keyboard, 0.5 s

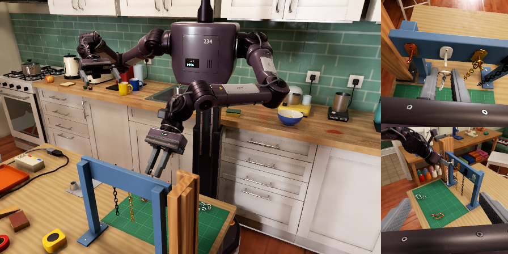R -325 242 960, 51 39 -77, -82 -3 -57, 110. L -99 412 611, -34 68 -65, -89 -1 46, 20. Camera 1540, 0 41 91, 100 -1 0

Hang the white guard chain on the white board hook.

L> a10 f10 s19 x5
